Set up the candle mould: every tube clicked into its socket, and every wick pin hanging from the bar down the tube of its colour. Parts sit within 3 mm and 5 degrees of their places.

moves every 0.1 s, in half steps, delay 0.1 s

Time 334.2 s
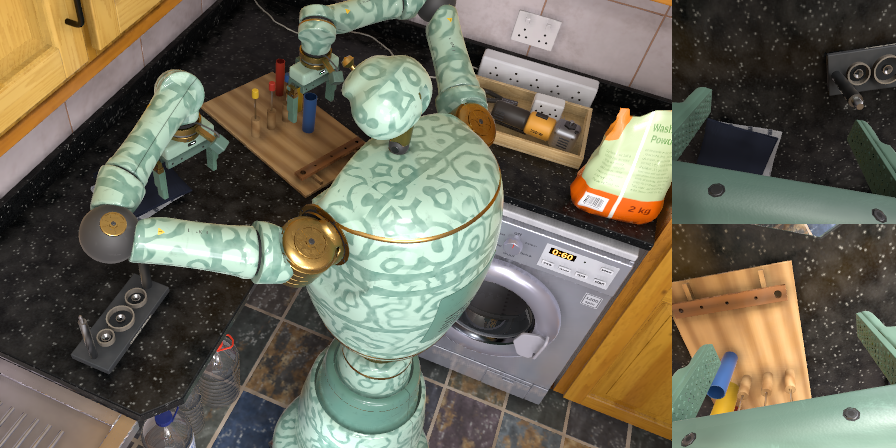C548 R507748556500600500430500429110e572693588 L446745487499600500431500428110e429707419

hold
B500500503
B500501510
B500502521
L499500498 B500504532
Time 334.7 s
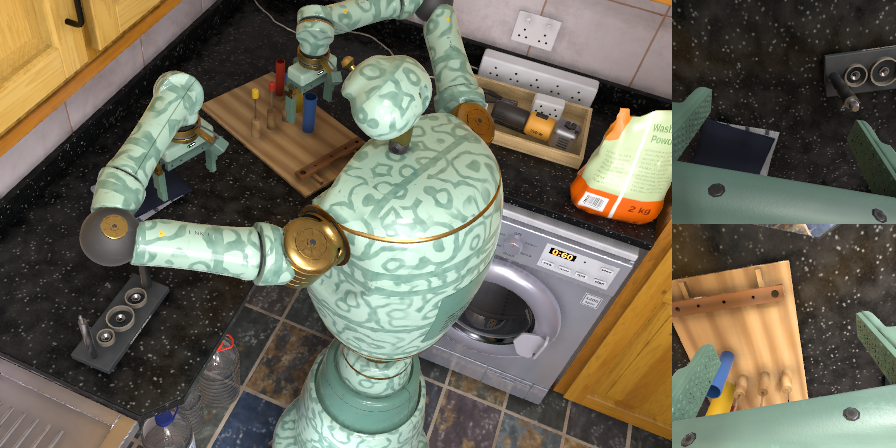C548 R504748554499600500432500426110e568693588 L445745483499600500433499426110e431707415

B500505541
R501498497 B500506550
B499506558
B499507565
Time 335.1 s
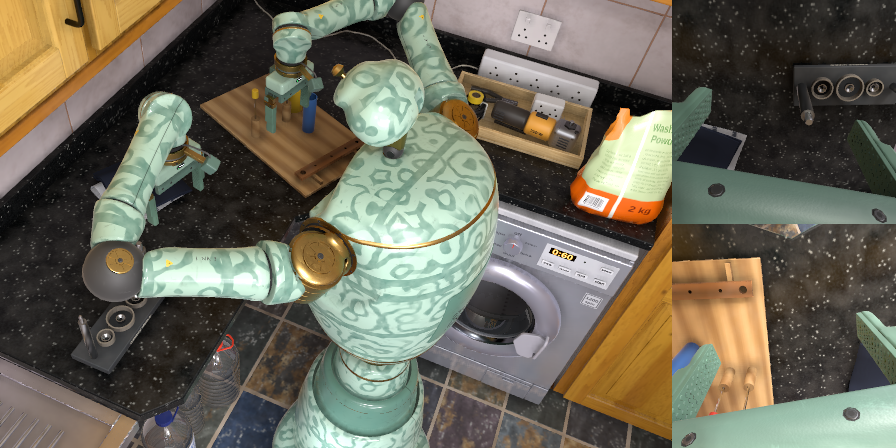C548 R492748545500600500442500419110e555693587 L442745468500600500443500418110e435707402

B500508571
B500508575
B499509578
B499509580
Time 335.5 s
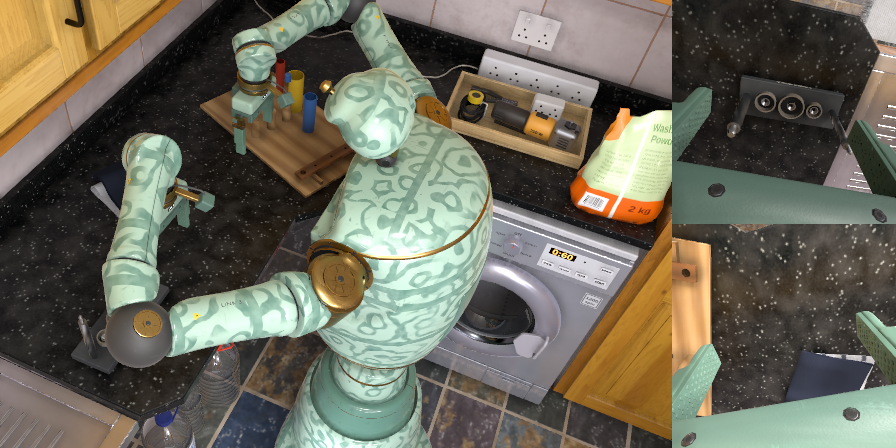C548 R475748527500600500461500408110e527693582 L442745440500600500462500408110e449707375

B499509580
B499508579
B499508577
B500508573
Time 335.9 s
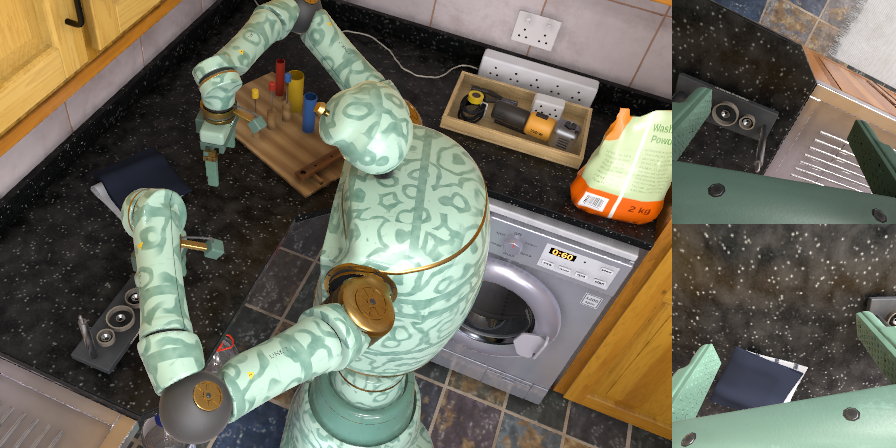C548 R460748502500600500484500401110e498693568 L450745411500600500485500401110e471707349

B500508567
B500507560
B500506552
B500505544
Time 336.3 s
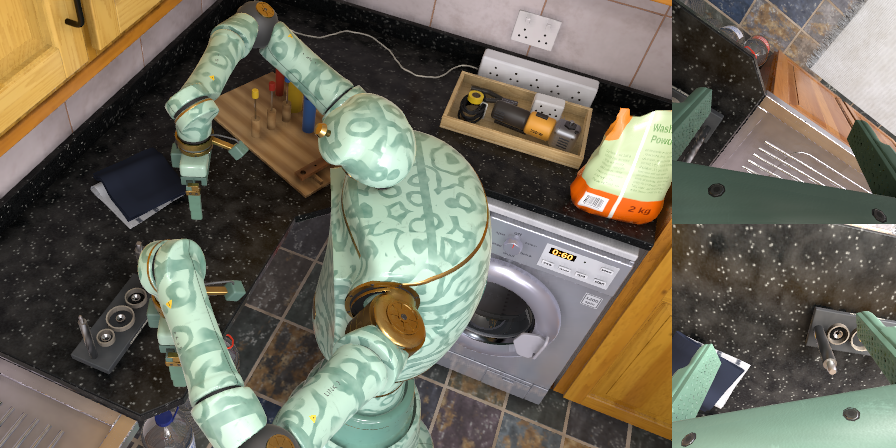C548 R453748480500600500503500400110e476693552 L460745388500600500505500400110e495707331

R501500502 B499504535
B499503525
B500501514
hold
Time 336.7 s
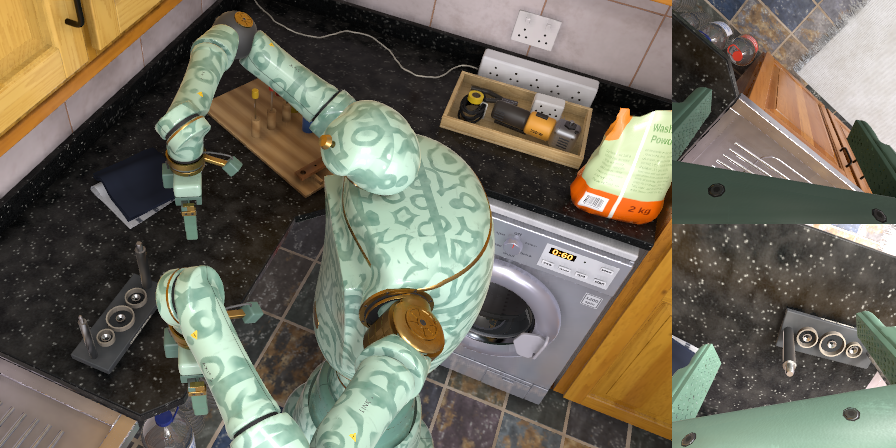C548 R451748469500600500513500401110e466693541 L467745378500600500514500401110e509707324

hold
hold
hold
hold
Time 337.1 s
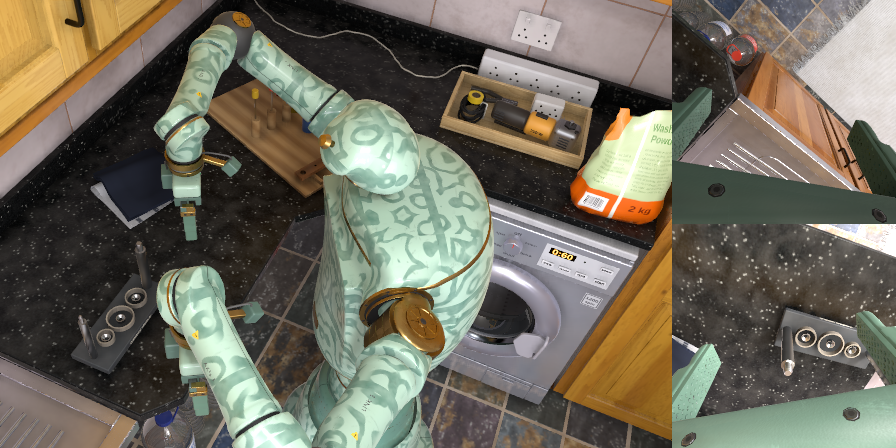C548 R451748469500600500513500401110e466693540 L467745379500600499514500401110e510707324

hold
hold
R509490532500510500500
R518482563500522500497
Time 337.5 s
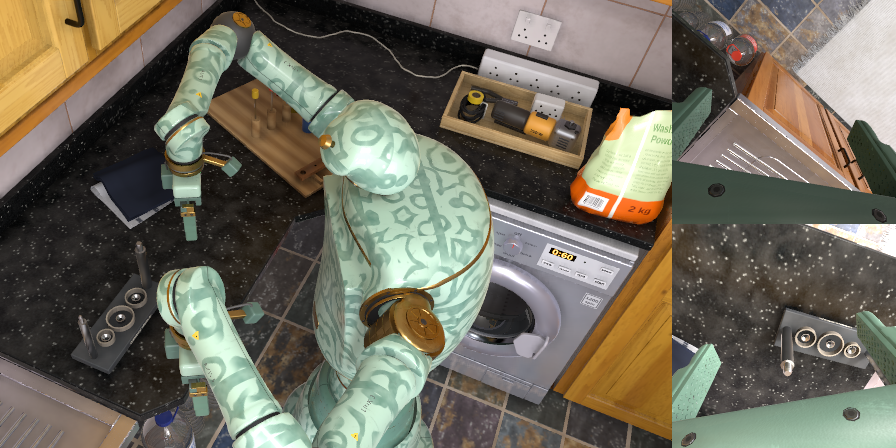C548 R451748470500600500512500401110e466693540 L467745378500600500514500401110e510707324

R521478585500532500500
R518478591500536500495
R514478593502536499500
R510478594502536499500
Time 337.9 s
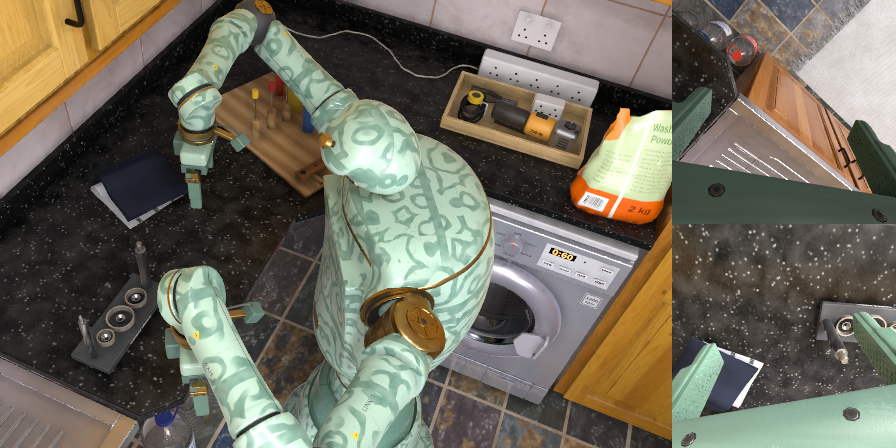C548 R455744488499600499489499401105e475694555 L467745379500600500514500401110e510707324

R504480595502538499500
R500482597502538499495
R500488597502538499500
R505494596502536499500
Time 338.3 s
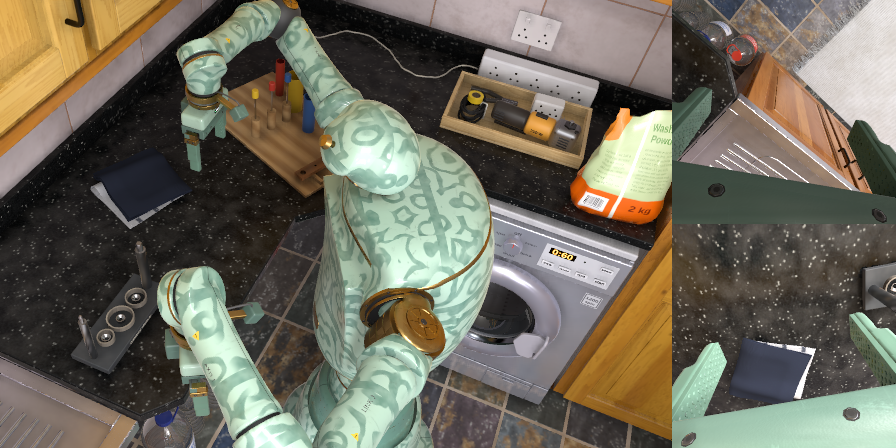C548 R455740508500600499462499408100e487699570 L467745379500600500514500401110e510707324

R512500597502536499500
R516506597503538501496
R522510595503538501500
R526512593502536499500
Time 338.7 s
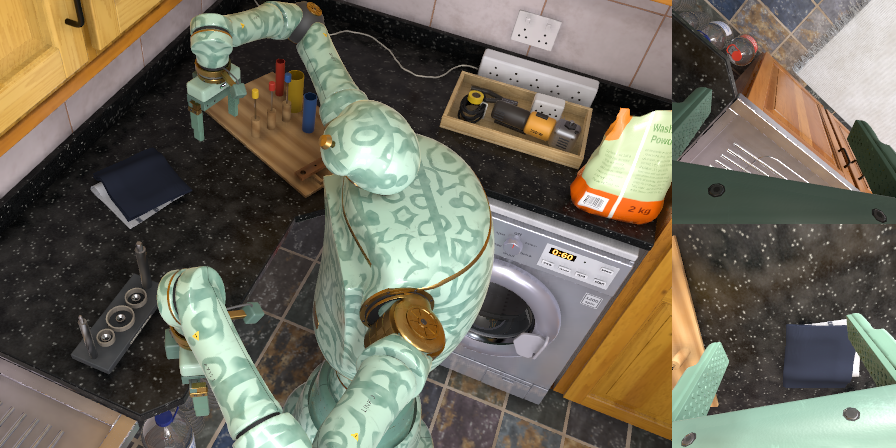C548 R457741529499600499438499422096e500708580 L467745379500600500514500401110e510707324

R528516593502536499500
R528518585502536499496
R521514557502526499500
R511506531502514499500
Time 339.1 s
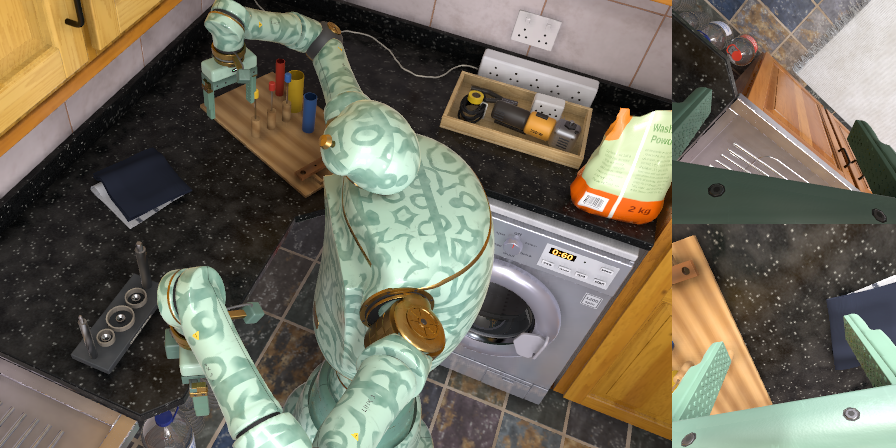C548 R463744548500600499419499441092e514726587 L467745379500600500514500401110e510707324

R505502518503508498500
R506502515503506498500
R507502517503506501500
R507502517501506502500
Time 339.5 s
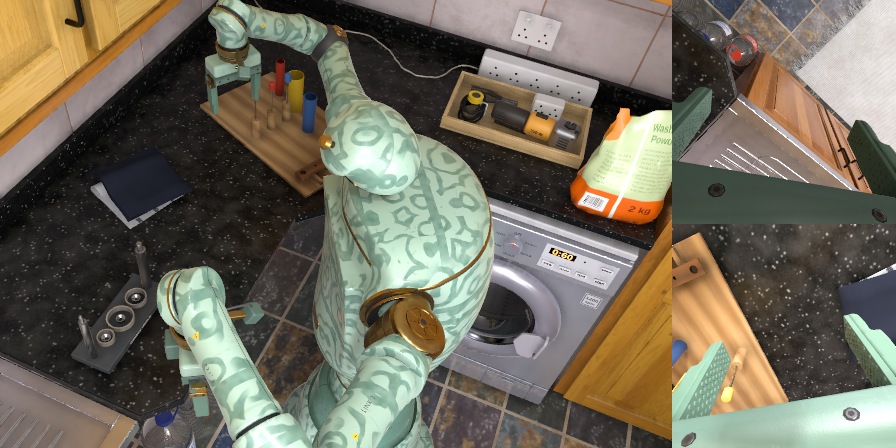C548 R464745552500600500416500445092e516726587 L467745378500600500514500401110e510707324

R506504515500506500500
R506504515500506500500
R506502515500506500500
R506502515500506500500
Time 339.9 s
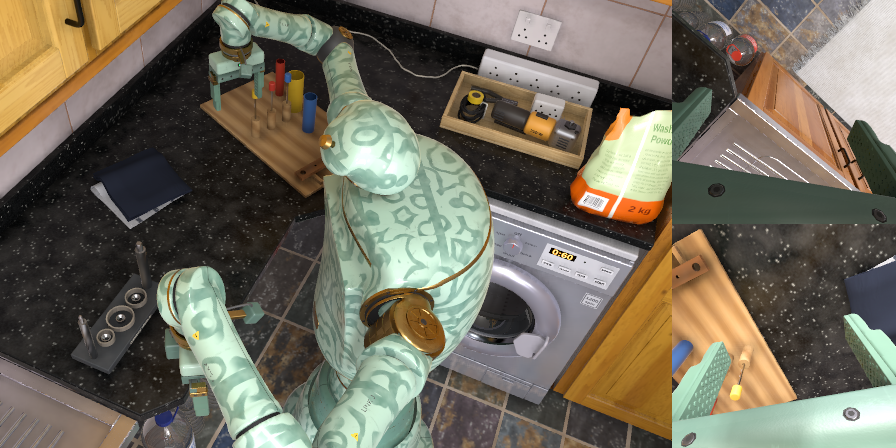C548 R466746555500600500414500450092e520727588 L467745379500600500514500401110e510707324

R507504517500506500500
R513508531500514500497e533500502 Le500502500
R525516560500526500500e558500501
R534522580500534500500e578498499
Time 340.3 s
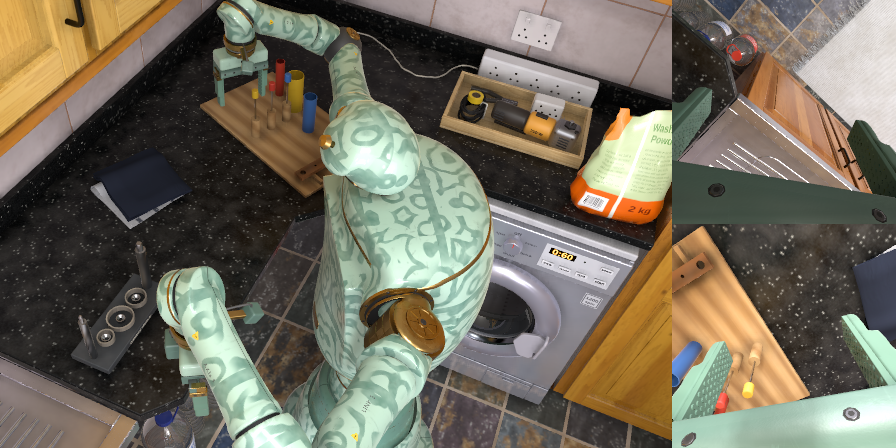C548 R468747561500600500410500457089e524727588 L467745378500600500514500401110e510707324

R538522587500536500500e576492496
R538522587502538499496e577488493
R537522585502538499500e566484490
R537524585500536500500e558480488
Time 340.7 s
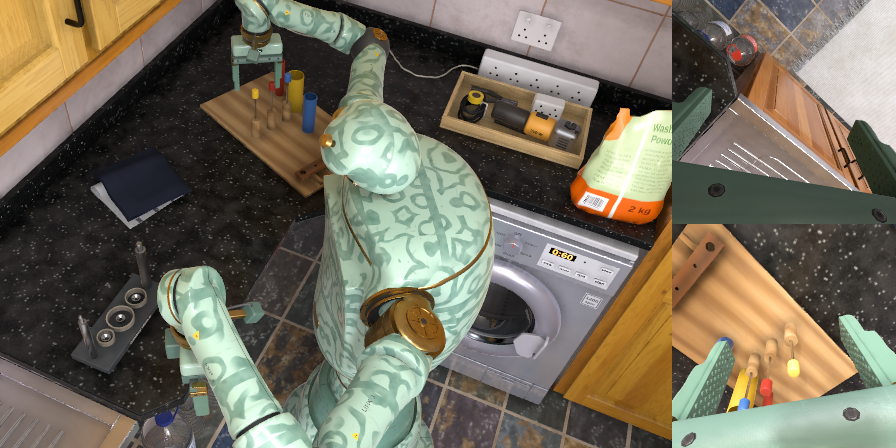C548 R477753582500600500401500487085e543725587 L467745379500600500514500401110e510707324

R536524588501536502500e550484487
R536524588503536501496e538494490
R537524585502536499500e524504493
R536524583502538499500
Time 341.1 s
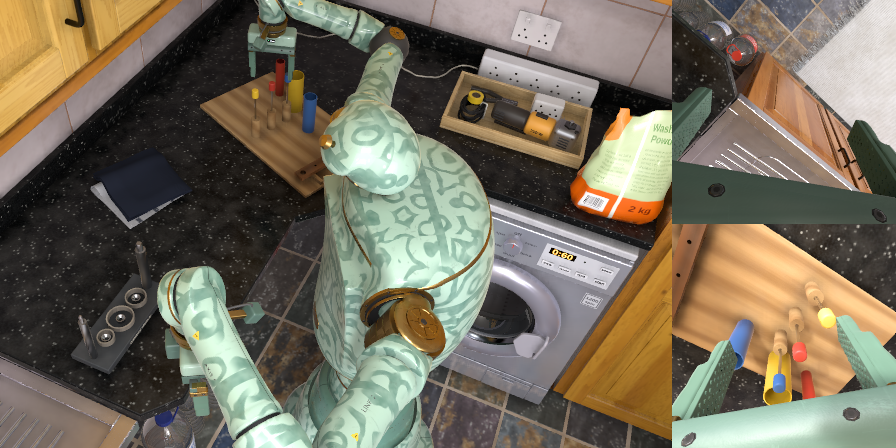C548 R483758598500600500401500510081e551723585 L467745379500600500514500401110e510707324

R537526585502538499500
R537528585500536500496
R537528585501536502500e500514500
R536530583503536501500e495516503
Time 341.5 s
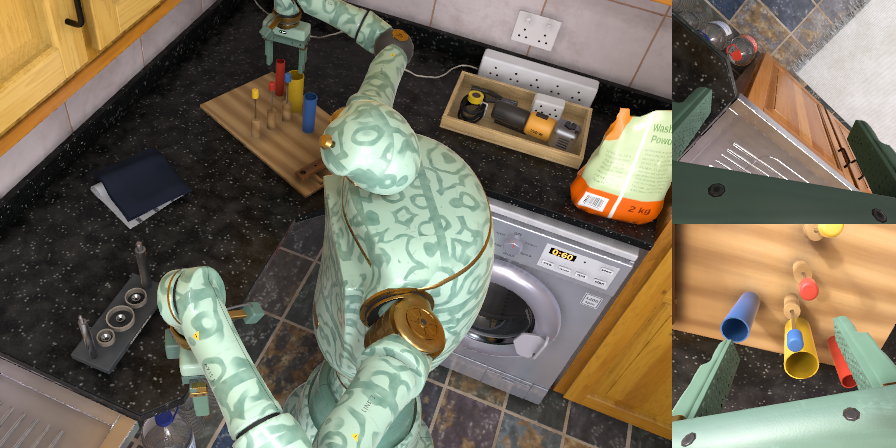C548 R491763617500600499407500538077e554724584 L467745379500600500514500401110e510707324

R534534580502536499500e487518505
R531540570502532499497
R523546556502528499500
R514546536502518499500
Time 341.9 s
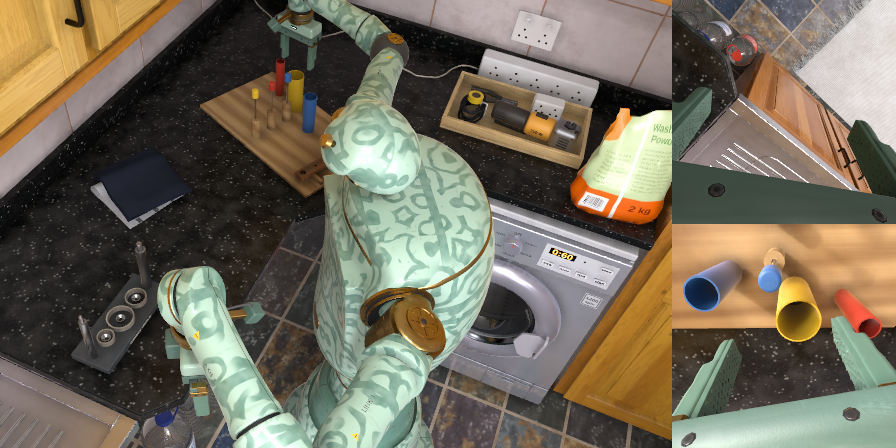C548 R498772633500600499420500560074e551727585 L467745379500600500514500401110e510707324

R504544516
R499532503
hold
hold
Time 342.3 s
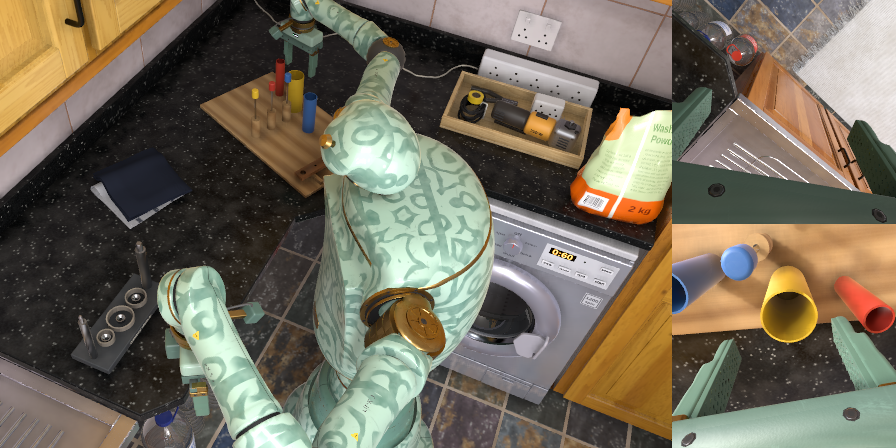C548 R500780637500600500423500564074e550731585 L467745379500600500514500401110e510707324

R500498500
hold
R495508499500502500500
R486524496e493522500
R484538496501500502491e490526503
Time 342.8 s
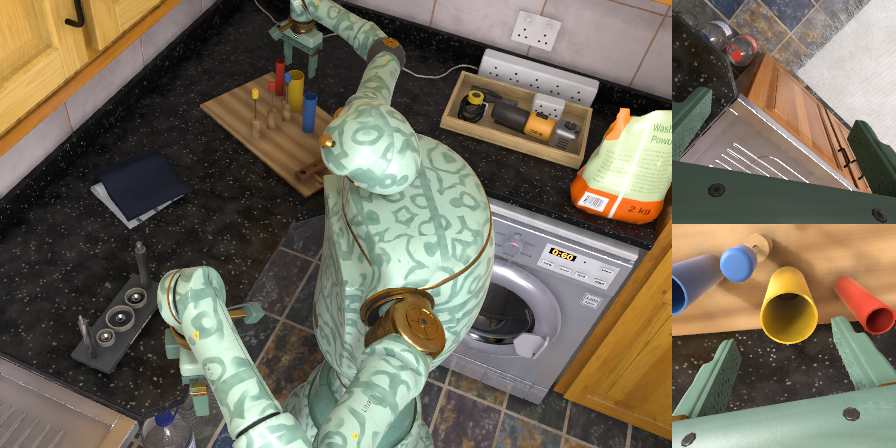C548 R499781636500600500424500565074e549733585 L467745379500600500514500401110e510707324

R490544499e497520502
R497538499500500500491e496516498
R502532499
R500520500
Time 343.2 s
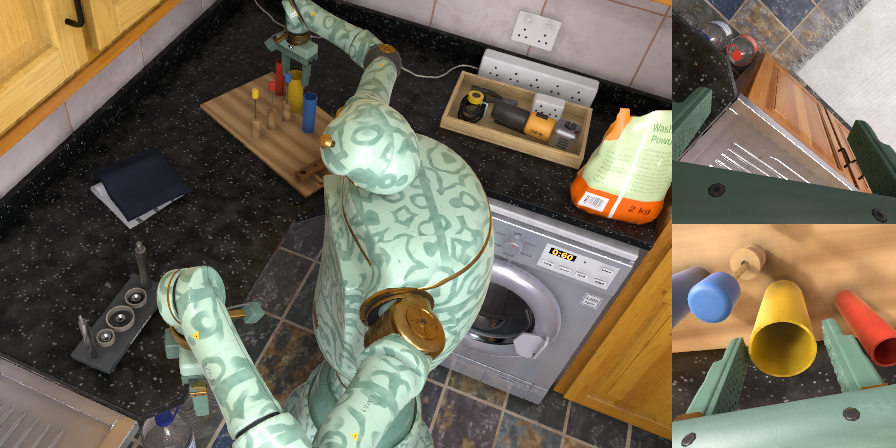C548 R497790636500600500424500565060e548737585 L467745379500600500514500401110e510707324

R500508500
hold
hold
R502498499500500500460
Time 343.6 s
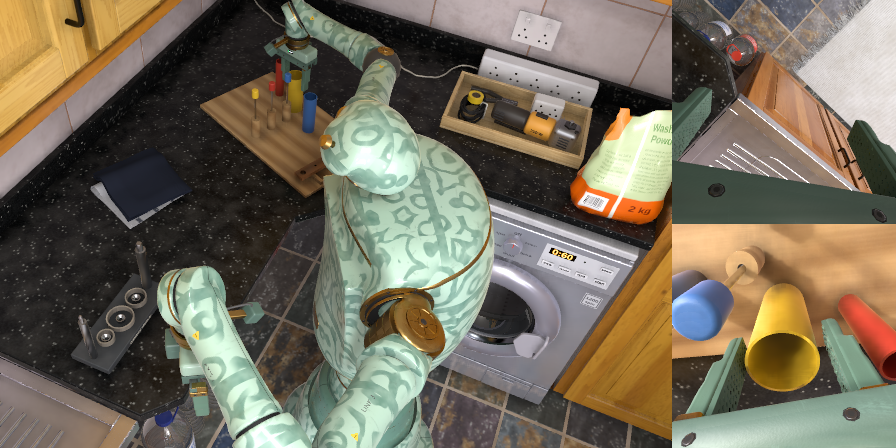C548 R497792636500600500424500565060e548737585 L467745379500600500514500401110e510707324

R500500500500500500460
R500500500500500500460
R500500500500500500490
R497486499500500500490
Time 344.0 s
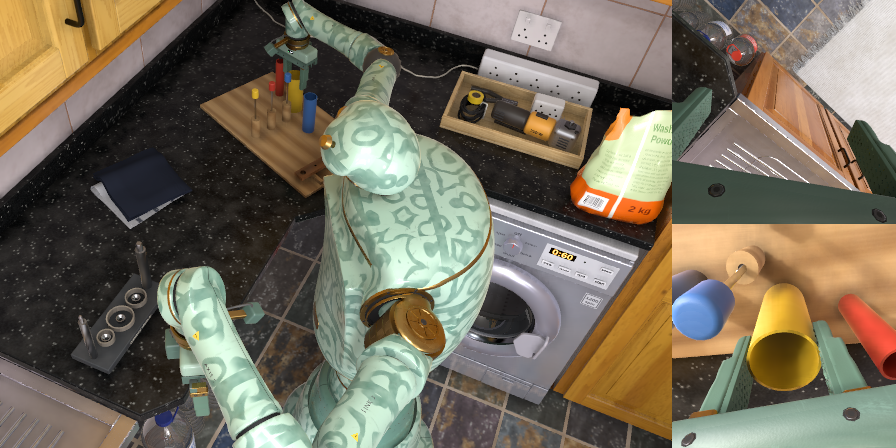C548 R497792636500600500424500565046e548737585 L467745379500600500514500401110e510707324

R493462500500502500490
R473444497
R444438495500502500500
R421446490500504500500e440480511
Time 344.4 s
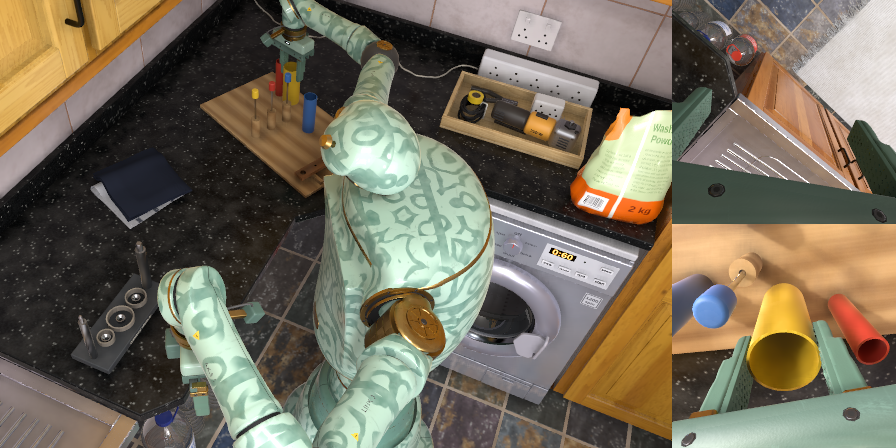C548 R491781635500600500425500566046e544732587 L468745379500600499514500401110e510707324

R408458481500504500500e432488509
R409470462500504500500e444494507
R419478438500504500500
R427484422501504502500
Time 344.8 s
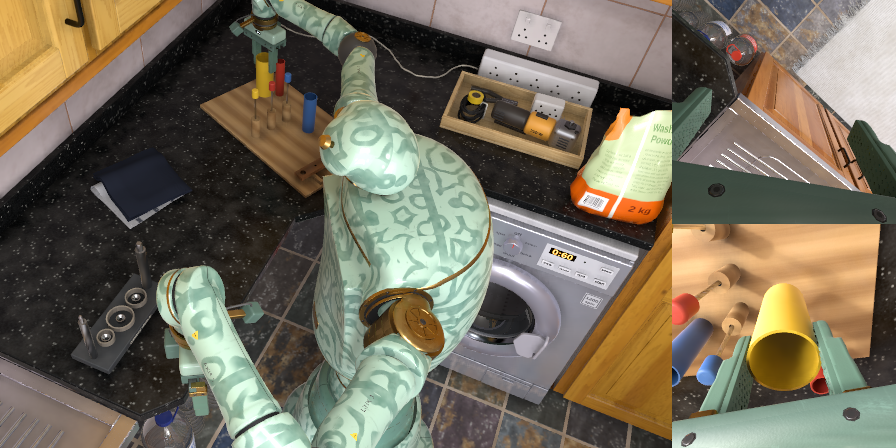C548 R473775629500600500427500568046e533730588 L467745379500600499514499401110e510707324

R437490414501504502500
R441492409498504501500
R444492406498504501500
R448494405500504500500
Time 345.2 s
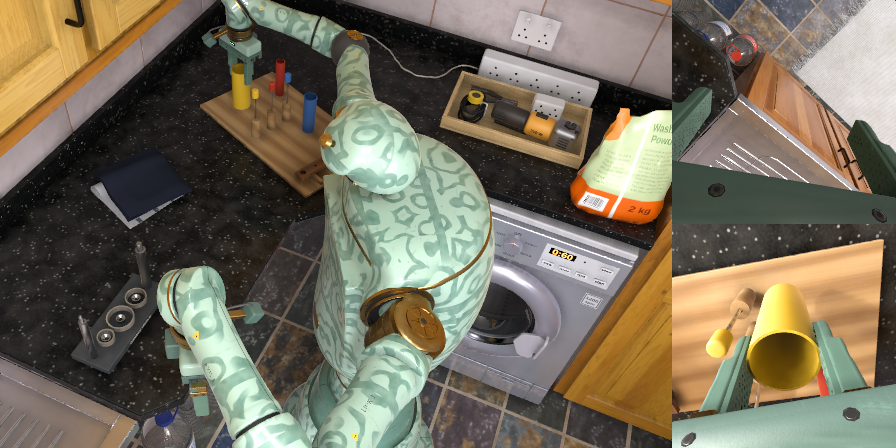C548 R460773611500600500429500570046e529729588 L467745379500600499514499401110e510707324

R449494403498504501500
R451494402498504501500
R453496402498504501500
R455498401500504500500
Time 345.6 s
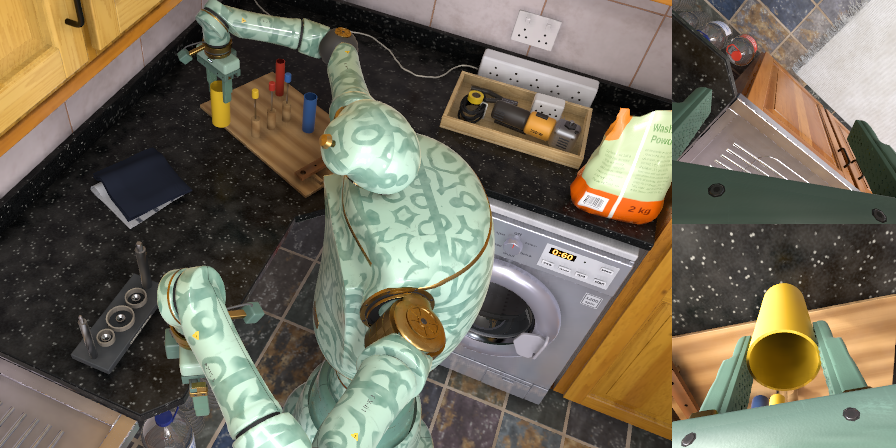C548 R448772587500600501431499573046e519728588 L467745379500600499514499401110e510707324

R455496401498504501500
R465496423498504501500
R485498462
hold
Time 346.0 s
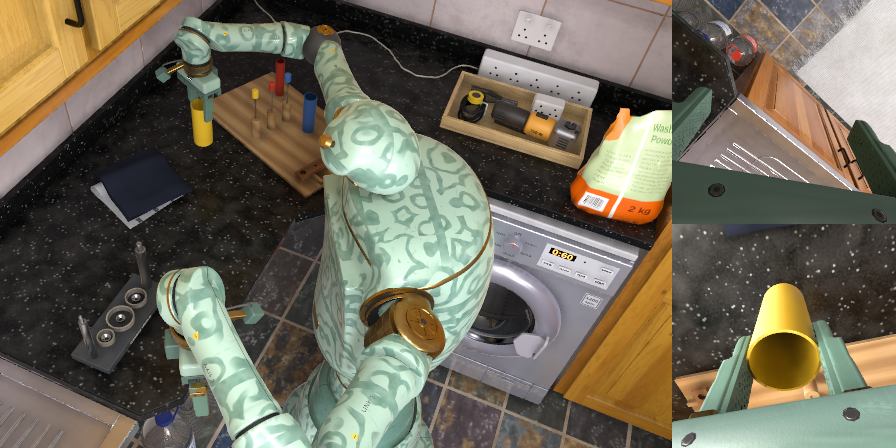C548 R441771571500600500433499574046e512726586 L467745378500600499514500401110e510707324

hold
hold
hold
R481498455
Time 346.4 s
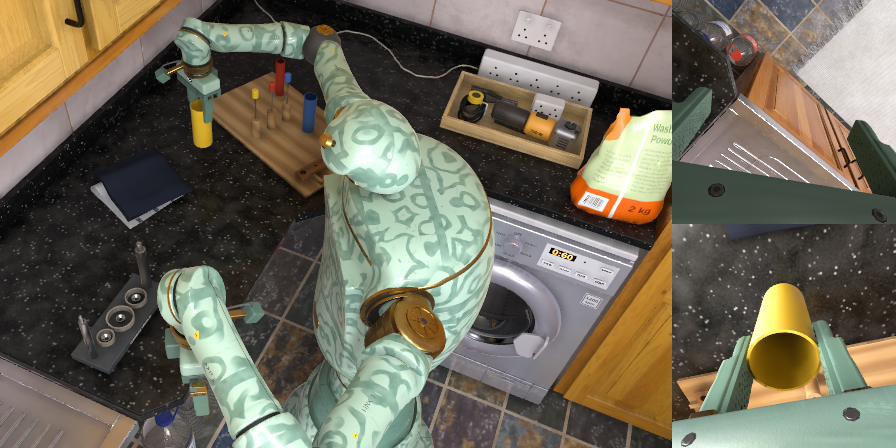C548 R441771571499600500433500574046e511726586 L467745379500600499514500401110e510707324

R465498414501502497500
R456498396501504497500e429484476 Le500502500
R456498396500504500500e430482474
R460496398499504503500e431484468
